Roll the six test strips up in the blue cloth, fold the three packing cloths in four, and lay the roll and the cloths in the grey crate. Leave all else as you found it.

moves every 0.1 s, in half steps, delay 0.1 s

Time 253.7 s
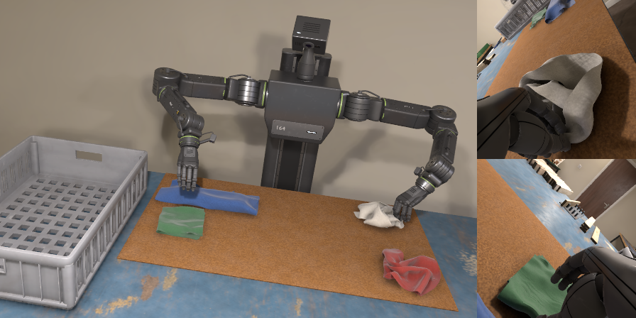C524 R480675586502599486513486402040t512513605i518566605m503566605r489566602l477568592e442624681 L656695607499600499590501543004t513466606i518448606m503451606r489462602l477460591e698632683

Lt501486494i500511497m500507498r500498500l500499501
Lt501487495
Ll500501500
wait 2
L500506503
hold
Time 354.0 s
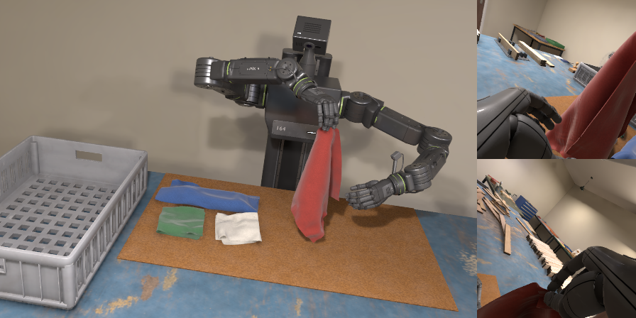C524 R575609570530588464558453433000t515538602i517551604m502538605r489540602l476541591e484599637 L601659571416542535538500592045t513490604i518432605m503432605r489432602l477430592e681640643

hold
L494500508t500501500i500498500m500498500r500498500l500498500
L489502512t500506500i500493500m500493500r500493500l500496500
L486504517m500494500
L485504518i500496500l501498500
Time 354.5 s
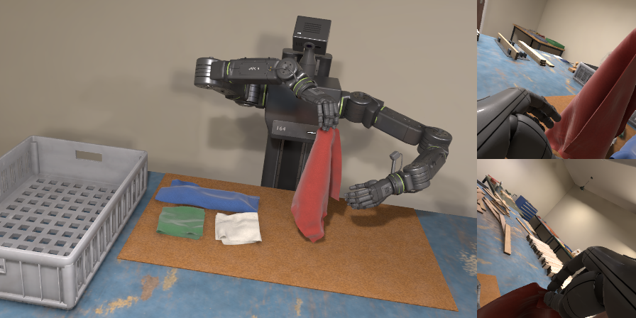C524 R575609570530588464558453433000t515538602i517551604m502538605r489540602l476541591e484599637 L600659572416542535538500592052t513493605i518428605m503428605r489428602l477426592e681640644

L482506519l500498499
L482506519
L479506519
L480506518
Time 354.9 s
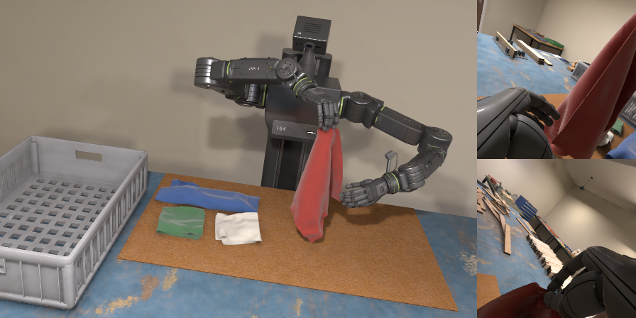C524 R575609570530588464558453433000t515538602i517551604m502538605r489540602l476541591e484599637 L597660575416542535538500592057t513495604i518426605m503426605r489425602l477426592e682640645

L478508517
L480508515
L482506512
L486504510
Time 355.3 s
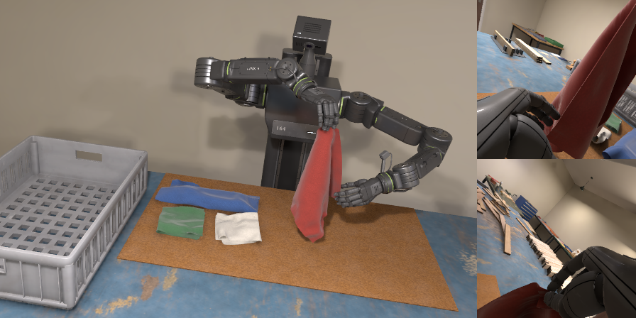C524 R575609570530588464558453433000t515538602i517551604m502538605r489540602l476541591e484599637 L594662577416542535538500592057t513495604i518426605m503426605r489425602l477427592e682641645

L491502506
hold
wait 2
L493502503
L489506505
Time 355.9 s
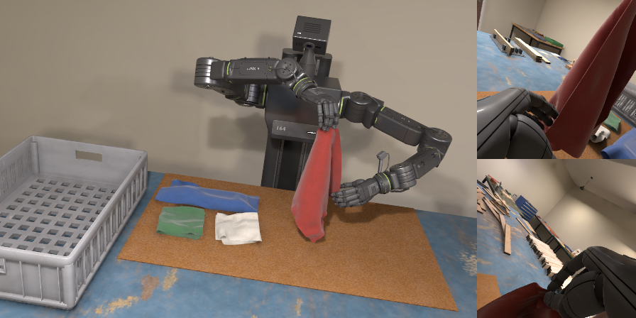C524 R575609570530588464558453433000t515538602i517551604m502538605r489540602l476541591e484599637 L592663578416542535538500592057t513495604i518426605m503426605r489425602l477427592e682641645

L487510505
L487510505
L487510505
L488508506
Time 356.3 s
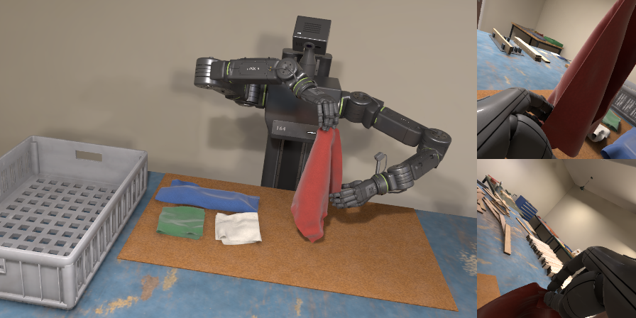C524 R575609570530588464558453433000t515538602i517551604m502538605r489540602l476541591e484599637 L591664578416542535539500592057t513495604i518426605m503426605r489425602l477427592e681642644

L492504504
hold
hold
hold
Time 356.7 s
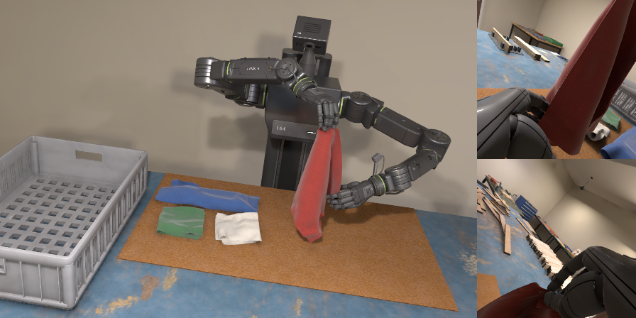C524 R575609570530588464558453433000t515538602i517551604m502538605r489540602l476541591e484599637 L589665579416542535538500592057t513495604i518426605m503426605r489425602l477427592e681642644

hold
Lt500498500i500501500m500502500r501502500l500499500
Lt500495500i500505500m500505500r501505500l500502500
Lt500495500r500505500
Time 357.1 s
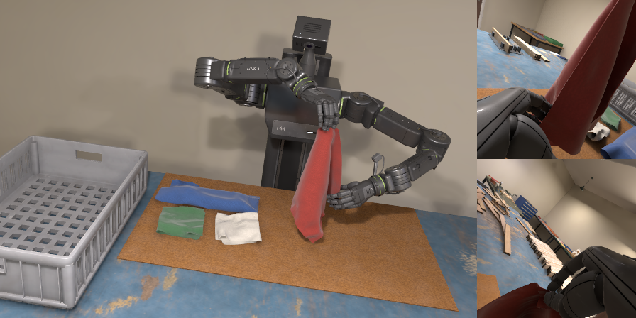C524 R575609570530588464558453433000t515538602i517551604m502538605r489540602l476541591e484599637 L589665579416542535538500592057t513495604i518426605m503426605r489425602l477427592e681642644

Lt500495500i500505500m500505500r500505500l499502499
Lt500495500i500505500m500505500r500505500l499502499
Lt499495500i500505500m500505500r500505500l500503500
Li500505500m500505500r500505500l500505500
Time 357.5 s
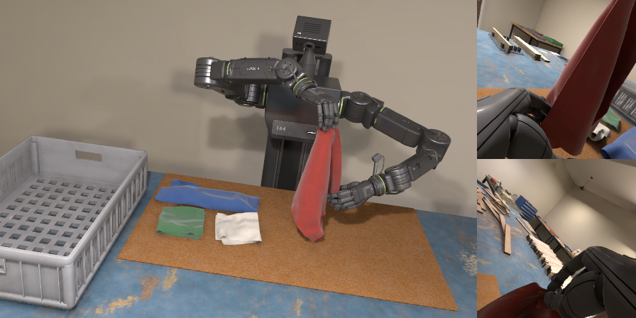C524 R575609570530588464558453433000t515538602i517551604m502538605r489540602l476541591e484599637 L589665579416542535538500592044t513489604i518432605m503432605r490432602l477430592e681642644

Lt500496500i500505500m500505500r500505500l500505500
Lt500496500i500505500m500505500r500505500l500504500
Lt500496500i500505500m500505500r500505500l500505500
Lt500496500i500505500m500505500r500505500l500505500
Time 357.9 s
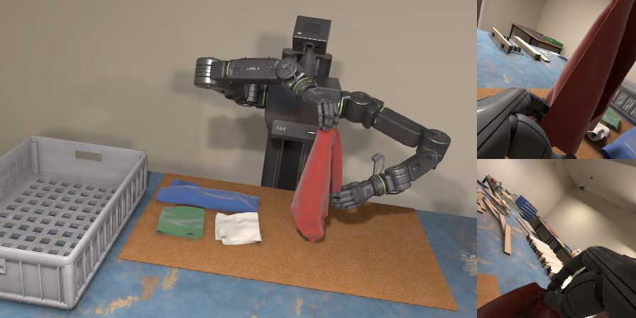C524 R575609570530588464558453433000t515538602i517551604m502538605r489540602l476541591e484599637 L589665579416542535538500592033t513484605i517438605m503439605r490438602l477436592e681642644

Lt500496500i500506500m500505500r500505500l500505500
Lt500496500i500506500m500505500r500505500l500505500
Lt500495500i500506500m500505500r500505500l500505500
Lt500495500i500506500m500505500r500505500l500505500
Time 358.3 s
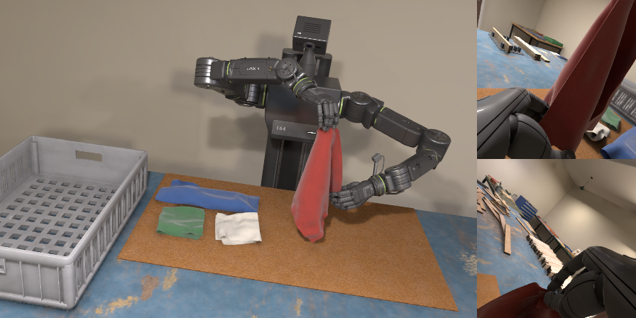C524 R575609570530588464558453433000t515538602i517551604m502538605r489540602l476541591e484599637 L589665579416542535538500592022t513480605i517445606m503445605r490444602l477442592e681642644

Lt500495500i500506500m500505500r500505500l500505500
Lt500495500i500506500m500506500r500505500l500505500
Lt500495500i500506500m500506500r500506500l500505500
Lt500495500i500506500m500506500r500506500l500505500
